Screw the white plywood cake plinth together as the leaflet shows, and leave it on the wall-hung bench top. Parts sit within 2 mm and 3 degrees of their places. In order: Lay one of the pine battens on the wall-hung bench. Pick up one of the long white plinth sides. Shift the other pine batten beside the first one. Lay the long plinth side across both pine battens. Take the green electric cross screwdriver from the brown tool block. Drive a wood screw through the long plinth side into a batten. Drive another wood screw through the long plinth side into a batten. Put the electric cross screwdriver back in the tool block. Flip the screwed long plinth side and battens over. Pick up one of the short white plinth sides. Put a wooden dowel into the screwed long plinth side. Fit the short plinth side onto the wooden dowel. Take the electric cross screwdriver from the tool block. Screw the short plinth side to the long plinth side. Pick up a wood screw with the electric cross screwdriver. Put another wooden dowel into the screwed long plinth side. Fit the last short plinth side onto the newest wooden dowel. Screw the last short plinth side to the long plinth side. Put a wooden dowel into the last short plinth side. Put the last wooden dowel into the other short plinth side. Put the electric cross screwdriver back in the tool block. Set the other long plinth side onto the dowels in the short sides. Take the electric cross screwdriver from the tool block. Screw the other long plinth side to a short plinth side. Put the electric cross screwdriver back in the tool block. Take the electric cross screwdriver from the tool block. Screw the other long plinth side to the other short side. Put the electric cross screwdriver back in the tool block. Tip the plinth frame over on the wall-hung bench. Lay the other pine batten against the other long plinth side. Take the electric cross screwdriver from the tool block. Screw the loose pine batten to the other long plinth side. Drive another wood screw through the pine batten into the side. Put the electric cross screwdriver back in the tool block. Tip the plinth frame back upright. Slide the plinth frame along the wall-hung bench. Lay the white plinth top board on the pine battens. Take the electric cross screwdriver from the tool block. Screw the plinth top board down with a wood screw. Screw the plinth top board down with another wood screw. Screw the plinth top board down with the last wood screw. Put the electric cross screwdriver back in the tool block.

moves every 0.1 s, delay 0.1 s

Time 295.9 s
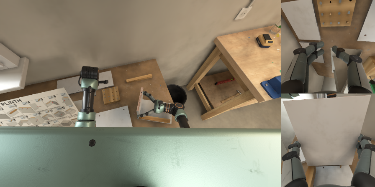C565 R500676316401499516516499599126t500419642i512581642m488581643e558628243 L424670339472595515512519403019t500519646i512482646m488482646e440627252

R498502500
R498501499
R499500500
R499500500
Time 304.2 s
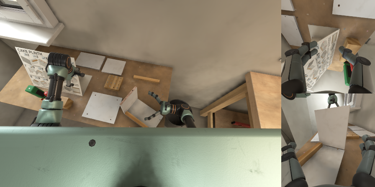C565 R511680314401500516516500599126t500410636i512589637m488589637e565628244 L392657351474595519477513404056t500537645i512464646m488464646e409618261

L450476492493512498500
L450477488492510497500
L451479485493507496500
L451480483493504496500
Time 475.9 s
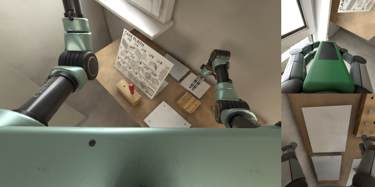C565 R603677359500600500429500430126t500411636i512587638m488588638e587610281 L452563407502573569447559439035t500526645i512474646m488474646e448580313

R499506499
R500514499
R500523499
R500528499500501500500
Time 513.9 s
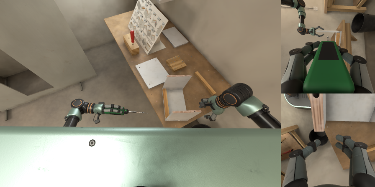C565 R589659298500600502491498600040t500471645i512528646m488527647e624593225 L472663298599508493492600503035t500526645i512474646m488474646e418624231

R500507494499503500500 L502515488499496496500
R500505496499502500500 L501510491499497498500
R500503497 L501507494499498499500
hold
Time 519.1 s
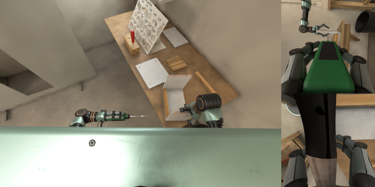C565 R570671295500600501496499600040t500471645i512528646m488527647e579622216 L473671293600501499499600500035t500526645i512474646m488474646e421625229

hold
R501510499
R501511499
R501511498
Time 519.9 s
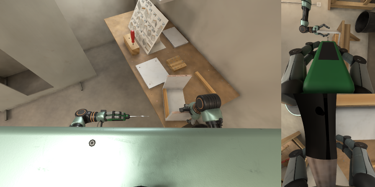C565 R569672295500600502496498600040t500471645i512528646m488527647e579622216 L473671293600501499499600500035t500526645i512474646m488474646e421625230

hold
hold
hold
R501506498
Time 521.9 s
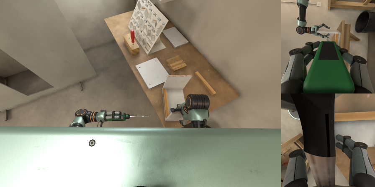C565 R558672294500600500498500600040t500471645i512528646m488527647e556624215 L473671293600501499499600500035t500526645i512474646m488474646e421625229

Rt500505500i500495500m500495500
Rm500495500
Rt500505500i500495500m500495500
Rt500505500i500495500m500495500
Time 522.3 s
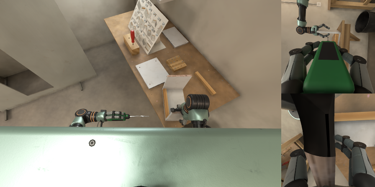C565 R559672294500600500498500600032t500475645i512524646m488524647e556624216 L473671293600501499499600500035t500526645i512474646m488474646e421625229

Rt500505500i500495500m500495500
Rt500505500i500495500m500495500
Rt500505500i500495500m500495500
Rt500505500i500495500m500495500
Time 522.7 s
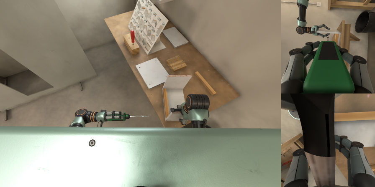C565 R558672294500600500498500600021t500480645i512519646m488518647e556624216 L473671293600501499499600500035t500526645i512474646m488474646e421625229

Rt500505500i500495500m500495500
Rt500505500i500495500m500495500
Rt500505500i500495500m500495500
Rt500499500i500495500m500495500
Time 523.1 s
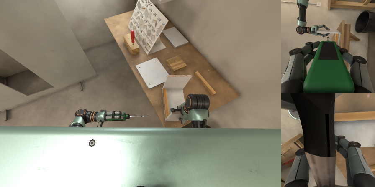C565 R558672294500600500498500600011t500485646i512513647m488513647e556624216 L473671293600501499499600500035t500526645i512474646m488474646e421625229

Rt500504498i500497499m500496498
Rt500518491i500487494m500486493
Rt500531482i500479488m500478488
Rt500535478i500475486m500474486
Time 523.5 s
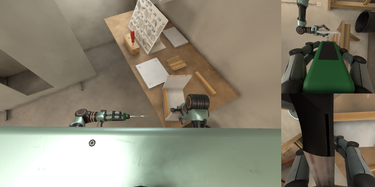C565 R558672294500600500498500600007t500487645i512511646m488511646e556624215 L473671293600501499499600500035t500526645i512474646m488474646e421625229

Rt500533478i500475486
Rm500473485
hold
hold
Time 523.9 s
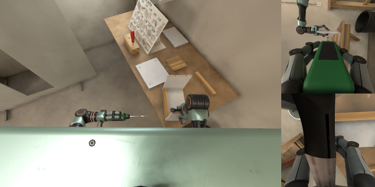C565 R559672294500600500498500600005t500488645i512510646m488510646e556624216 L473671293600501499499600500035t500526645i512474646m488474646e421625229

hold
hold
hold
hold
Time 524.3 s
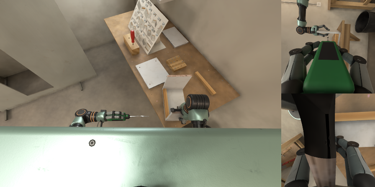C565 R558672294500600500498500600005t500488645i512510646m488510646e556624216 L473671293600501499499600500035t500526645i512474646m488474646e421625229

hold
hold
hold
hold
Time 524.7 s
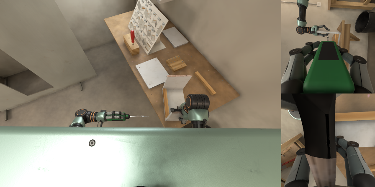C565 R559672294500600500498500600005t500488645i512510646m488510646e556624216 L473671293600501499499600500035t500526645i512474646m488474646e421625229

hold
hold
hold
hold
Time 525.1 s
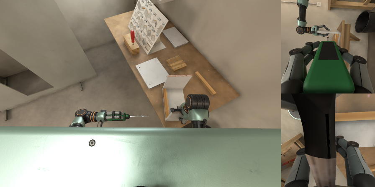C565 R559672294500600500498500600005t500488645i512510646m488510646e556624216 L473671293600501499499600500035t500526645i512474646m488474646e421625229

hold
hold
hold
hold
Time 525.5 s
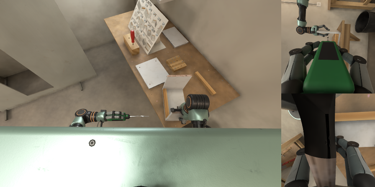C565 R559672294500600500498500600005t500488645i512510646m488510646e556624216 L473671293600501499499600500035t500526645i512474646m488474646e421625229

hold
hold
hold
hold
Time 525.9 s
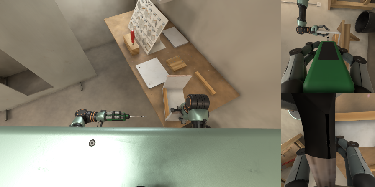C565 R559672294500600500498500600005t500488645i512510646m488510646e556624216 L473671293600501499499600500035t500526645i512474646m488474646e421625229

hold
hold
hold
hold
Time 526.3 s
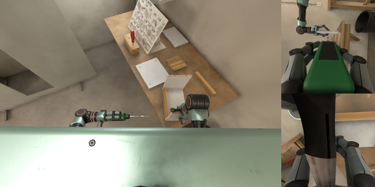C565 R558672294500600500498500600005t500488645i512510646m488510646e556624216 L473671293600501499499600500035t500526645i512474646m488474646e421625229

hold
R502501499500500502500
R504500500500500503500
R507498500500501506500
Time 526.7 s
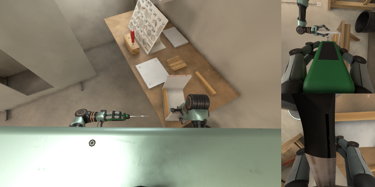C565 R559672294500600500498500600005t500488645i512510646m488510646e558624215 L473671293600501499499600500035t500526645i512474646m488474646e421625229

R509496500500500509500
R512494500500500511500
R514493500500500513500 L501499499i500532487m500536482
R515493499500500516500
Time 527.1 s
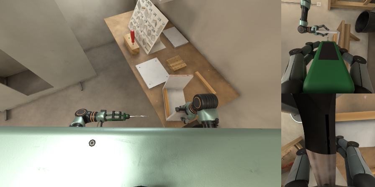C565 R562670294488599500498500600005t500488645i512510646m488510646e583621216 L473671293600501499499600500035t500526645i512474646m488474646e421625229

R516492499499500518500
R512493499499500518500
R506494499499500518500t500532480i500474485
R498495499499501518500
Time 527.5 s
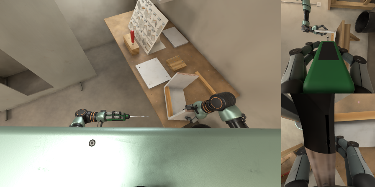C565 R567667294467594499497500600005t500488645i512511646m488511646e611605219 L473671293600501499499600500035t500526645i512474646m488474646e421625229

R494496498499501518500
R492497498499500519500
R492498499499500519500
R493500499499500519500
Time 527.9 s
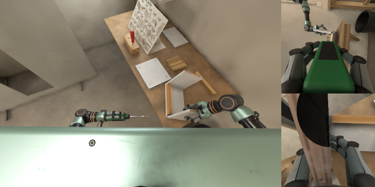C565 R565665294449586500498499600005t500488645i512511646m488511646e618599220 L473671293600501499499600500035t500526645i512474646m488474646e421625229

R494501498498499518500
R493503498498499518500
R491505498498499519500
R491506498498499519500
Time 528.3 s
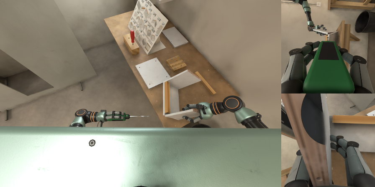C565 R562665295429570500499499600005t500488645i512510646m488511646e617600221 L473671293600501499499600500035t500526645i512474646m488474646e421625229

R491508498498499518500t500533479i500474486
R491510499498499518500
R491511498498499518500
R490512498498499517500
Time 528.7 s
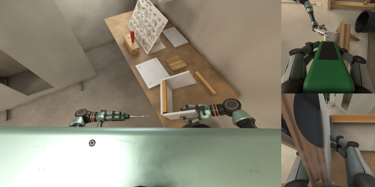C565 R559666295416554500499499600005t500488645i512510646m488511646e612605221 L473671293600501499499600500035t500526645i512474646m488474646e421625229

R490513499498499516500
R489514499499499515500
R488514499499499515500
R488513499499499513500
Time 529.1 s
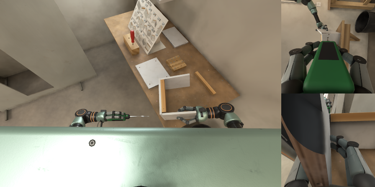C565 R555670294405530499499499600005t500488645i512510646m488511646e602614226 L473671293600501499499600500035t500526645i512474646m488474646e421625229

R489513499499499512500
R490512499499499510500
R491510499499499508500
R492507499499499506500
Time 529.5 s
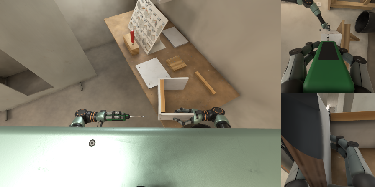C565 R551674294401510499499500600005t500488645i512510646m488511646e593620233 L473671293600501499499600500035t500526645i512474646m488474646e421625229

R493506499500499505500
R495505499500499503500
R497503500499499501500
R498502500497499499500
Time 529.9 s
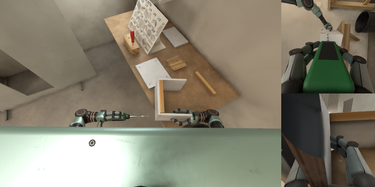C565 R549676294400500499499500600005t500488645i512510646m488511646e588623239 L473671293600501499499600500035t500526645i512474646m488474646e421625229

R498503500494500499500
R498503501492500499500
R498503501491499499500
R499504502489499499500
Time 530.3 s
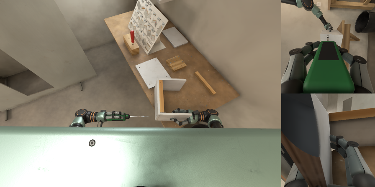C565 R549677295400500499499506600005t500488645i512509646m488511646e588623241 L473671293600501499499600500035t500526645i512474646m488474646e421625229

R499504503489500499500t500533478i500477487
R498504503491500499500
R499503502494500499500
R499503502496500500500
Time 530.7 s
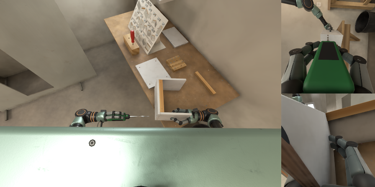C565 R549677296400500498498520598006t500487645i512507645m488511646e588623242 L473671293600501499499600500035t500526645i512474646m488474646e421625230

R499502501
hold
R500501500
R500501500497500500500
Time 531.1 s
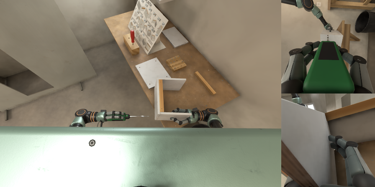C565 R548677295400500498498521598006t500487645i512507645m488511646e588623242 L473671293600501499499600500035t500526645i512474646m488474646e421625229

hold
hold
hold
hold
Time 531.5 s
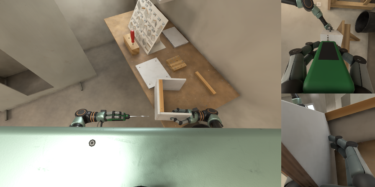C565 R548677295400500498498522598006t500487645i512507645m488512646e588623241 L473671293600501499499600500035t500526645i512474646m488474646e421625229

hold
hold
hold
hold
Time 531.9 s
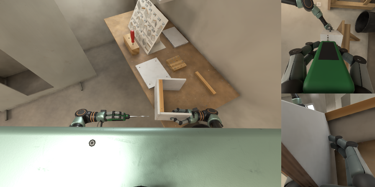C565 R548677295400500498498522598006t500487645i512507645m488512646e588623241 L473671293600501499499600500035t500526645i512474646m488474646e421625229

hold
hold
hold
hold
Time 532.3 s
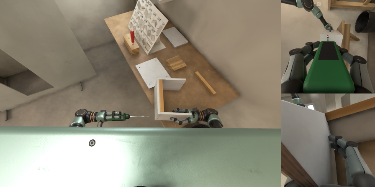C565 R548677295400500498498522598006t500487645i512507645m488512646e588623241 L473671293600501499499600500035t500526645i512474646m488474646e421625229

hold
hold
hold
hold
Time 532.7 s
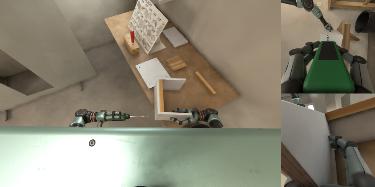C565 R548677295400500498498522598006t500487645i512507645m488512646e588623241 L473671293600501499499600500035t500526645i512474646m488474646e421625229

hold
hold
hold
hold
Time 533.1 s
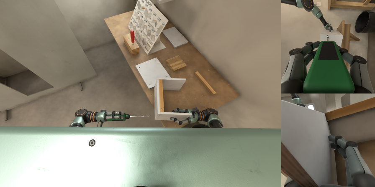C565 R548677295400500498498522598006t500487645i512507645m488512646e588623241 L473671293600501499499600500035t500526645i512474646m488474646e421625229

hold
hold
hold
hold
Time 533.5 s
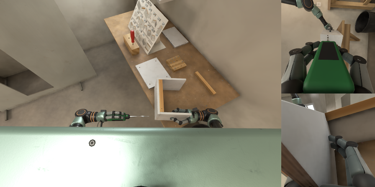C565 R548677295400500498498522598006t500487645i512507645m488512646e588623241 L473671293600501499499600500035t500526645i512474646m488474646e421625229

hold
hold
hold
hold
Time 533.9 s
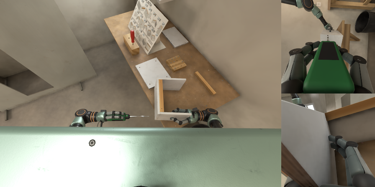C565 R548677295400500498498522598006t500487645i512507645m488512646e588623241 L473671293600501499499600500035t500526645i512474646m488474646e421625229

hold
hold
hold
hold
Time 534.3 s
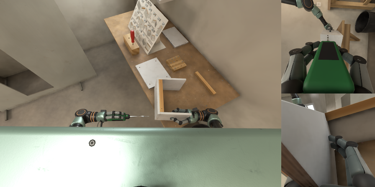C565 R548677295400500498498522598006t500487645i512507645m488512646e588623241 L473671293600501499499600500035t500526645i512474646m488474646e421625229

hold
hold
hold
hold
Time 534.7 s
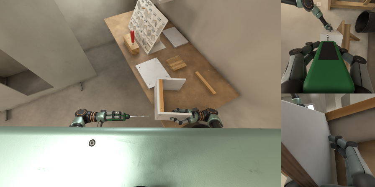C565 R548677295400500498498522598006t500487645i512507645m488512646e588623241 L473671293600501499499600500035t500526645i512474646m488474646e421625229

hold
hold
hold
hold
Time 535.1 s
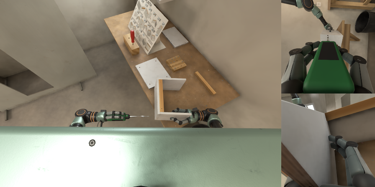C565 R548677295400500498498522598006t500487645i512507645m488512646e588623241 L473671293600501499499600500035t500526645i512474646m488474646e421625229

hold
hold
hold
hold
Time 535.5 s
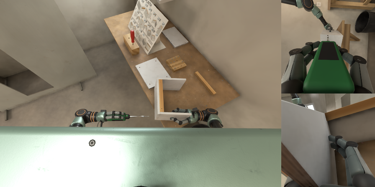C565 R548677295400500498498522598006t500487645i512507645m488512646e588623241 L473671293600501499499600500035t500526645i512474646m488474646e421625229

hold
hold
hold
hold
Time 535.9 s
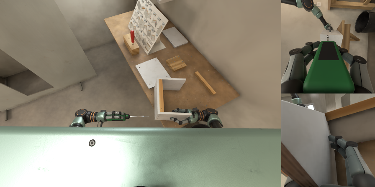C565 R548677295400500498498522598006t500487645i512507645m488512646e588623241 L473671293600501499499600500035t500526645i512474646m488474646e421625229

hold
hold
hold
hold
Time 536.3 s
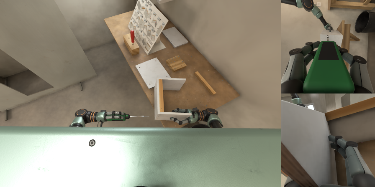C565 R548677295400500498498522598006t500487645i512507645m488512646e588623241 L473671293600501499499600500035t500526645i512474646m488474646e421625229

hold
hold
hold
hold
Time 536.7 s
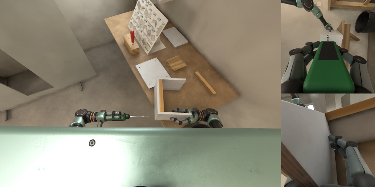C565 R548677295400500498498522598006t500487645i512507645m488512646e588623241 L473671293600501499499600500035t500526645i512474646m488474646e421625229

hold
hold
hold
hold
